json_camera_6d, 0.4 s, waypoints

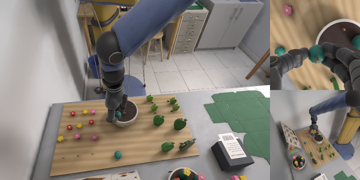R -83 113 687, -4 67 74, 33 -70 64, 22, tips 0 -22 176, 15 22 178, -15 23 178. Base. Camera 740, 4 -66 -75
{"arm": {"position": [-0.083, 0.113, 0.687], "rotation": [-0.944, -0.268, 0.190, 0.327, -0.696, 0.639], "gripper": 0.022, "thumb": [0.000, -0.022, 0.176], "index": [0.015, 0.022, 0.178], "middle": [-0.015, 0.023, 0.178]}, "base": [0.000, 0.000, 0.000]}

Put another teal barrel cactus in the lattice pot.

{"arm": {"position": [-0.024, 0.056, 0.740], "rotation": [-0.950, -0.261, 0.174, 0.311, -0.703, 0.640], "gripper": 0.008, "thumb": [0.000, -0.003, 0.168], "index": [0.015, 0.007, 0.172], "middle": [-0.015, 0.004, 0.171]}, "base": [0.000, 0.000, 0.001]}
